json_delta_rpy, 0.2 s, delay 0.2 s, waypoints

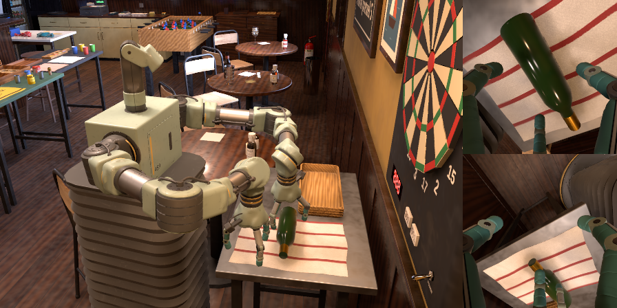R 435 -136 127, 0 0 -100, -61 80 0, 112, tips 0 -63 147, 56 32 147, -56 32 147. L 481 108 89, -2 18 -98, 99 13 0, 108, tips 0 62 146, 54 -32 147, -53 -31 147. Base. Camera 703 -1064 876, -30 85 -43, 95 32 -1

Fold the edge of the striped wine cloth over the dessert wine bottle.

{"right": {"position": {"x": -18.7, "y": 22.1, "z": -13.7}, "rotation": {"roll": 0.0, "pitch": -0.1, "yaw": -0.6}, "grip": 0.56, "thumb": {"thumb_x": 0.0, "thumb_y": 11.5, "thumb_z": 0.0}, "index": {"index_x": -17.2, "index_y": -10.2, "index_z": 0.0}, "middle": {"middle_x": 17.2, "middle_y": -10.2, "middle_z": 0.0}}, "left": {"position": {"x": -31.9, "y": 10.3, "z": -5.1}, "rotation": {"roll": -2.2, "pitch": 0.6, "yaw": -12.1}, "grip": 0.54, "thumb": {"thumb_x": 0.0, "thumb_y": -12.5, "thumb_z": 0.0}, "index": {"index_x": -16.9, "index_y": 10.3, "index_z": 0.0}, "middle": {"middle_x": 16.7, "middle_y": 10.2, "middle_z": 0.0}}, "base": {"forward": 0.0, "left": -0.1, "turn_left": 0.0}}
